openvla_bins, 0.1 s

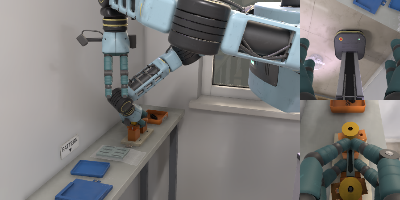R -48 82 1547, 25 37 90, 95 11 -31, 0, tips 19 -6 130, 19 8 131, -19 13 131, -19 -12 131. L -82 -37 967, 0 95 30, -8 -30 95, 112, tips 19 66 131, 19 -66 131, -19 -66 131, -19 66 131. Base. Camera 618, 1 -95 -30

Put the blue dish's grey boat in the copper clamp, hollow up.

128 128 128 128 128 128 0 128 125 129 128 132 129 128 131 129 128 125 129 128 128 128 128 128 128 255 128 128 128 128 128 128 128 128 128 128 128 128 128 128 128
